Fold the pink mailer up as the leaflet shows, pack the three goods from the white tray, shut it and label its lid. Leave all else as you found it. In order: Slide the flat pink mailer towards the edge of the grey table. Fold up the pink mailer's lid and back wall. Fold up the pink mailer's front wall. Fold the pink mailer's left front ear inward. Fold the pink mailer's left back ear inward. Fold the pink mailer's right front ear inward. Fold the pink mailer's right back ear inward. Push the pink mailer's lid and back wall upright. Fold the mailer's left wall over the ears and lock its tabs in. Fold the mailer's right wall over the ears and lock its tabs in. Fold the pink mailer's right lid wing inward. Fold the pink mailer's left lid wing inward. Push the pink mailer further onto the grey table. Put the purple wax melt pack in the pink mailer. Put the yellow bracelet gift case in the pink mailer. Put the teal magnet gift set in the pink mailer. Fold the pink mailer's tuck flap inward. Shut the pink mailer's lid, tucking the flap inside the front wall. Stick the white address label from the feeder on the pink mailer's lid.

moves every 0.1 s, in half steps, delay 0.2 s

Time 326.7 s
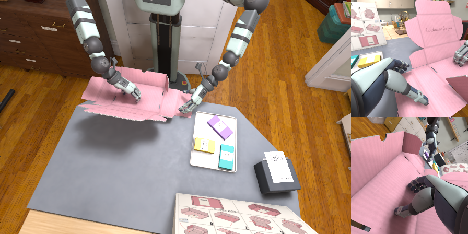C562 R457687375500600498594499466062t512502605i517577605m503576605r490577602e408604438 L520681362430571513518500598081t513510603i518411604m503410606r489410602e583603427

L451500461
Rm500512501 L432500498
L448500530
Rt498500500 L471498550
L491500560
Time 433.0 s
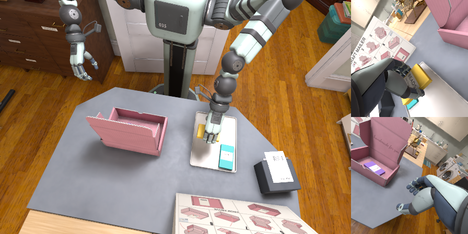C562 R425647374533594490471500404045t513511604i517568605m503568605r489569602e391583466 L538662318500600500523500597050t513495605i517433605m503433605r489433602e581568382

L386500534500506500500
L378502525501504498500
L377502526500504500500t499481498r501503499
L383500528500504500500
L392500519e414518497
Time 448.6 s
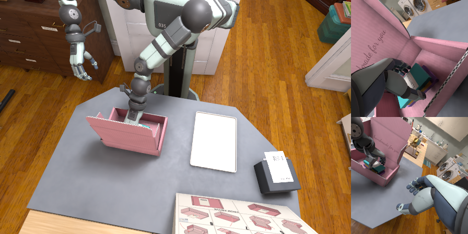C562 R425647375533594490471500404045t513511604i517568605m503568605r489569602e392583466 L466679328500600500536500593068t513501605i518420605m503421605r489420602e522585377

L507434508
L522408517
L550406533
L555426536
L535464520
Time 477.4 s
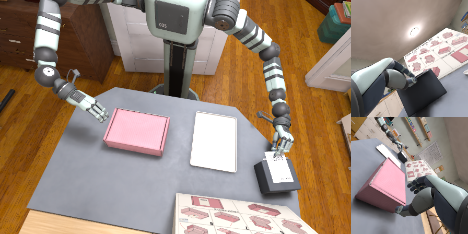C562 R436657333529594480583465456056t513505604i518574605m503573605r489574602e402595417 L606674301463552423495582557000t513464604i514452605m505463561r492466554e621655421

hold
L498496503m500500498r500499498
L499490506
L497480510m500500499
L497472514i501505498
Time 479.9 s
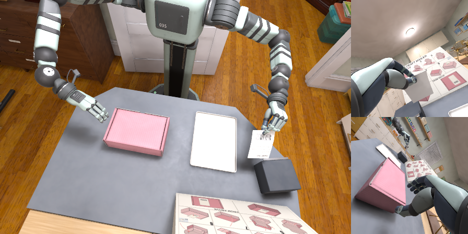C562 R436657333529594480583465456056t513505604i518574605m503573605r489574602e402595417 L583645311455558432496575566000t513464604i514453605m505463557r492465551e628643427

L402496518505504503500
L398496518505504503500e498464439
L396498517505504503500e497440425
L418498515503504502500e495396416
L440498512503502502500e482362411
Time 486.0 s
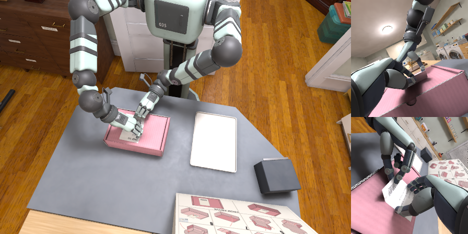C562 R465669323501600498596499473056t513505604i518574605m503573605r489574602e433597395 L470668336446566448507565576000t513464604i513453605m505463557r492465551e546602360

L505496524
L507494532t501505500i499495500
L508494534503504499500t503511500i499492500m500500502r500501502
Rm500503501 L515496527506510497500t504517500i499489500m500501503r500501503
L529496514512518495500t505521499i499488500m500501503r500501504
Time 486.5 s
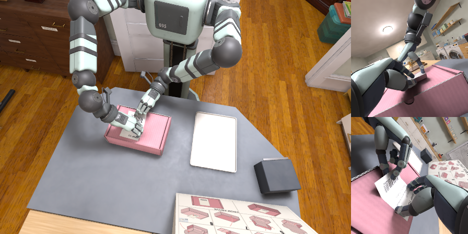C562 R465669323502600499596498473057t513504604i518574605m506573605r489574602e432597395 L471668340446566448507565576000t510468604i513450605m505463557r492465551e546602360

Rm499502501 L542498508517522494500t506522498i500489500m500500503
R497510505t499502500m498501501 L552502502520522493500t504518498
R498512508m497500501 L559502494518518492500t502514498e409416575
R498512512 L559496485517516491500t500509499e450466543
R500512512t500502501m497498501 L558496483516516493500t499504500e498492508
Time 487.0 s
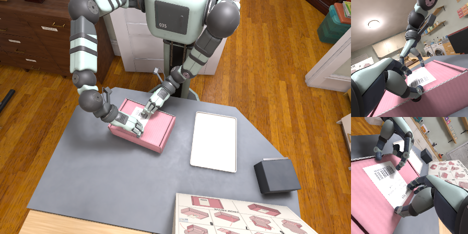C562 R465669324502600499596498473058t513504604i518574605m506576605r489574602e432597395 L480668343442574467523554581030t517491602i513435605m505463562r492466555e538583370

R501512514 L560494484515514495500t497496501e525492496
R504512525m499496501 L573484484519510488500t497490502e534464513
R505512540t503502501m500496501 L593472482526506478500t497490502e533436539
R505512551t503503500i500498500m502499500 L604456479529502473500t498494501
R507512557t503506500i500495500m502499500 L610444477530500471500t499497501
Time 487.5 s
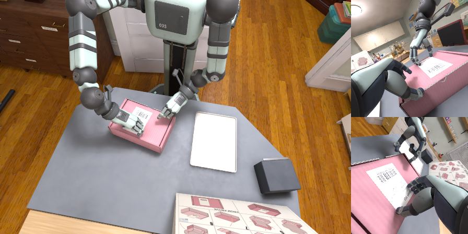C562 R466669326501600499596498473057t509505605i518574605m501576605r489574602e431594397 L496666339445582486536539585032t515494603i513434605m505463562r492466555e537574376

R506512559t503511499i500493500m502498499e482476520 L613432475529500473500
R507510557t503498500i500501500m502499500e482478520 L612428474531502474500
R505510540503500499500t504495500i500504500 L573452484522502482500
Rt505491500 L528482495
R498508508t506493500
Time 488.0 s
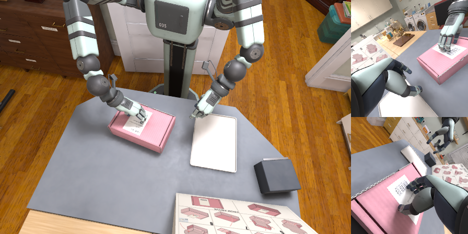C562 R468669340501600499596499473048t509511604i518570605m503574605r489574602e428585402 L529649333467594513543502590026t513487605i513434605m505463562r492466555e546557391

Rt505494500
Rm500500501
hold
hold
R499508506t500499500m501500501 L498500503
Rt500500501m501500502
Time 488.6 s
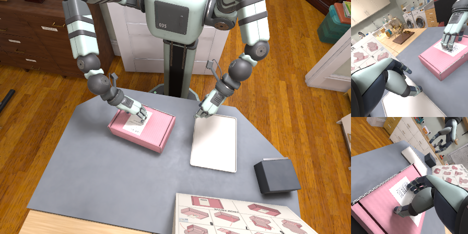C562 R468670340501600499596499473058t515502604i518573605m503574605r489574602e427584403 L530649333469594515543500590026t513487605i513434605m505463562r492466555e548556392

Rt499501500 L498500503
hold
Rt498502500
R504508509502506501500t499500500i500502500m501503501r500502500 Lt500504500i500497500
R516510516502518501500t499500500m501504501 Lt500507500i500493500
R524510523503526502500m501505501 Lt500510500i500490500
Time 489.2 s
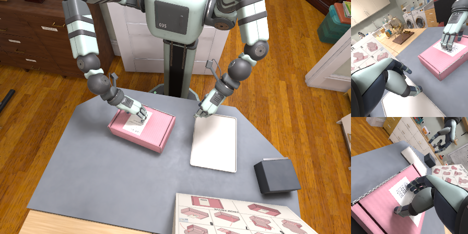C562 R468669340502600499596498473057t514503604i518573605m503573605r489574602e427584403 L530649333469594515543500590026t513487605i513434605m505463562r492466555e547556392

R524508527503526502500m501507501 Lt500511500i500489500
R522508531503520502500 Lt500512500i500489500
R516508532m501507501 Lt500512499i500489499
R513508530 Lt500511498i500490498
R507508525
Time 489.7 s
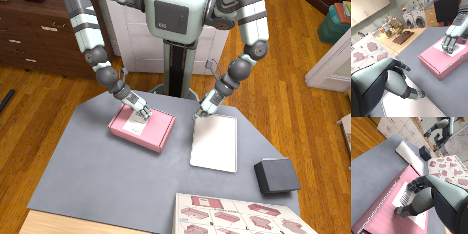C562 R473670345501600498589498454060t513503604i518575605m503575605r489576602e427579406 L530649334469594515543500590045t513500605i513421605m505463562r492466555e547556392

R504494521502502501500 Lt500504499
R501468514502506501500m502500501
R479444509502520501500m501497500
R438440515503542502500m500496499
R406446527503558499500m499497499
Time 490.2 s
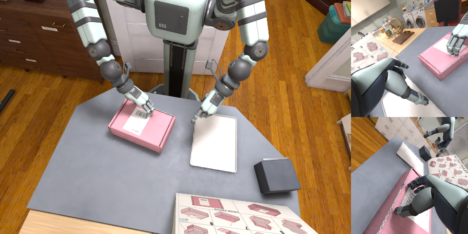C562 R475667349501600499587498452062t513503604i518575605m504580606r489576602e427575409 L530649333469594515543500590061t513510603i513411604m505463562r492466555e547556392

R392450535503566495500
R392456544508568486500m499499500
R398460554510570474500
R401460565512574468500
R404462579511576465500e440518634
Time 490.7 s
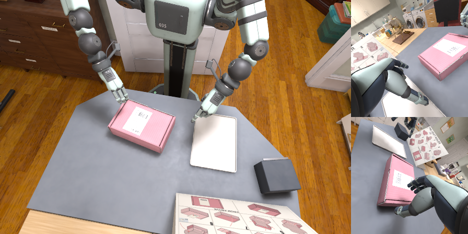C562 R451653357506600502551498414060t513503604i518575605m504576605r489576602e416564431 L530649334469594515543500590061t513511603i513411604m505463562r492466555e547556392

R424470572510562471500
R466486540506530485500
hold
hold
hold
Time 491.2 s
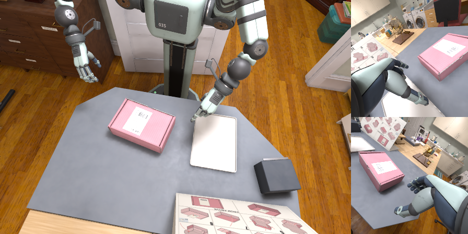C562 R430644373534594498495500400060t513503604i518575605m503576605r489576602e402568461 L529649334469594515543500590061t513511603i513411604m505463562r492466555e547556392

hold
hold
R501496505 L503496506
R502498504
L503498502
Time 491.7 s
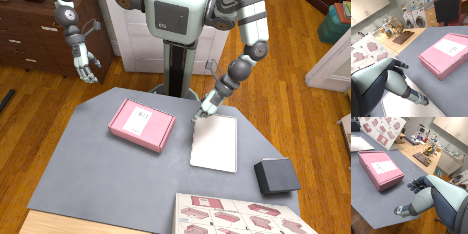C562 R431645373534594499495501400060t513503604i518575605m503576605r489576602e402568461 L529649333469594515543500590061t513511603i513411604m505463562r492466555e547556392

hold
hold
hold
hold
hold
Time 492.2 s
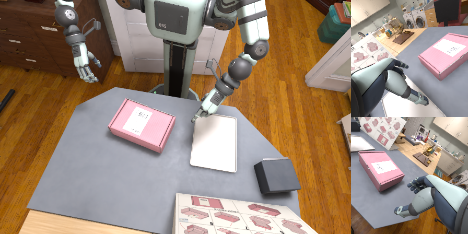C562 R431645373534594499495501400060t513503604i518575605m503576605r489576602e402567461 L530649334469594515543500590061t513511603i513411604m505463562r492466555e547556393

L502500501
hold
hold
hold
hold
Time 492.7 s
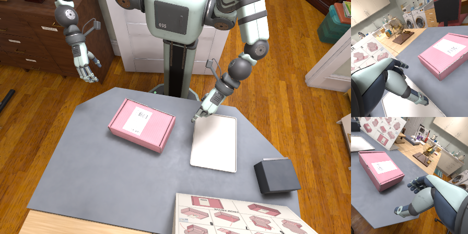C562 R431645373534594499496501400060t513503604i518575605m503576605r489576602e402567461 L530649334469594515543500590061t513511603i513411604m505463562r492466555e547556392

hold
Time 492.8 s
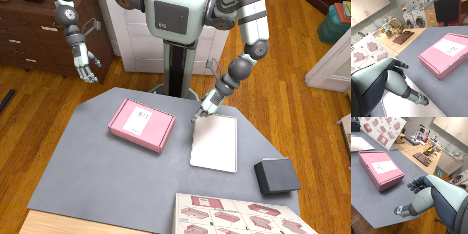C562 R431645373534594499496501400060t513503604i518575605m503576605r489576602e402567461 L530649334469594515543500590061t513511603i513411604m505463562r492466555e547556392

hold
hold
hold
hold
hold
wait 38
done
